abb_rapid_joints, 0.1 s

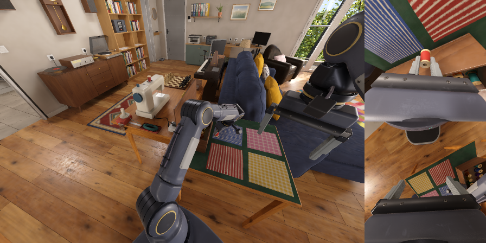R joints -57 30 -17 51 -7 113 39, 377 10 438, 0 0 -100, 0 100 0, 110. L joints -4 48 -5 66 -39 67 94, 617 293 98, 8 33 -94, -97 23 0, 25. Torso joints 403. Base. Head 44 40. Camera 34 60 686, 55 53 -65, 70 -72 0
T_ROB_R: MoveAbsJ [-56.9,29.7,-17.2,51.3,-7.2,113.3,38.8], vmax, fine, tool0;
T_ROB_R: g_MoveTo 110.0;
T_ROB_L: MoveAbsJ [-4.4,48.5,-5.0,65.9,-39.4,66.7,93.6], vmax, fine, tool0;
T_ROB_L: g_MoveTo 25.2;
Set_torso [403.1];
Set_base [0.0,0.0,0.0];
Set_head [44.0,40.4];

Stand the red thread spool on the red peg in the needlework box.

T_ROB_L: MoveAbsJ [-5.9,44.2,-4.2,64.3,-38.6,71.6,88.4], vmax, fine, tool0;
T_ROB_L: g_MoveTo 20.6;
